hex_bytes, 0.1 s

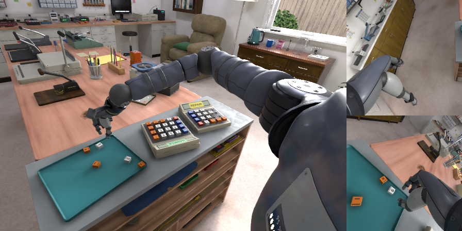R -245 468 563, 0 100 0, -84 0 54, 15, tips 15 26 124, 15 68 126, 6 44 74, -9 40 66, -22 39 59. L -258 240 -26, 0 100 0, 98 0 -19, 96, tips 15 12 123, 21 -106 124, 4 -106 125, -13 -107 122, -28 -104 102. Base. Camera 534, 3 55 84, 100 -6 0

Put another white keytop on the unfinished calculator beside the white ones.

85282882580880E866DA0800800800800800800800800800800800800800800800800800800800800800000800800800800800800800800800800800800800800800800800800
